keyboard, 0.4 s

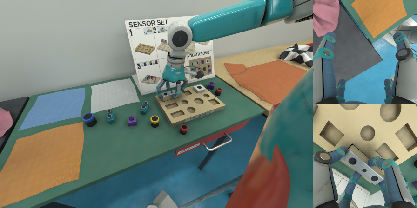R 62 311 387, -1 100 1, -93 -1 -38, 85, tips 0 -50 123, 17 0 123, 0 48 123, -17 0 123. L -430 86 45, 0 100 1, 87 -1 50, 126, tips 0 73 123, 73 0 123, 0 -73 123, -73 0 123. Base. Head -42 44. Camera 1137, 0 70 72, 100 0 0

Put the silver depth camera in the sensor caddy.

R> f8 x15
